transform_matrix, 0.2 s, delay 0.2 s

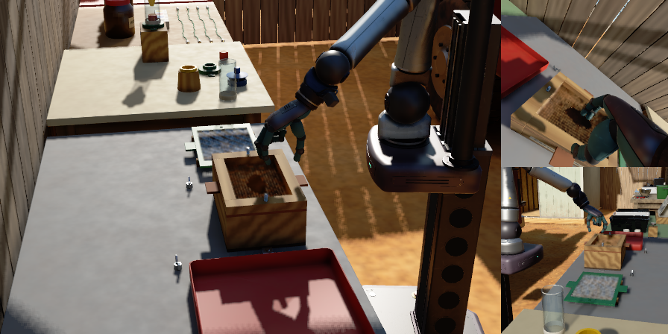R 391 296 165, 1 0 -100, 98 20 1, 54, tips 15 12 124, 24 82 125, 7 82 125, -10 40 66, -21 39 60. Base. Camera 399 1802 870, 4 -90 -44, -100 -4 0
matrix: -0.199 0.980 0.009 0.391 0.980 0.198 0.004 0.296 0.002 0.009 -1.000 0.165; gripper: 0.054; thumb: 0.015 0.012 0.124; index: 0.024 0.082 0.125; middle: 0.007 0.082 0.125; ring: -0.010 0.040 0.066; little: -0.021 0.039 0.060
base: 0.000 0.000 0.000

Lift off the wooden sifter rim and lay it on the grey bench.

matrix: -0.198 0.980 0.004 0.374 0.980 0.198 -0.004 0.279 -0.005 0.003 -1.000 0.145; middle: 0.006 0.082 0.125; little: -0.021 0.039 0.059
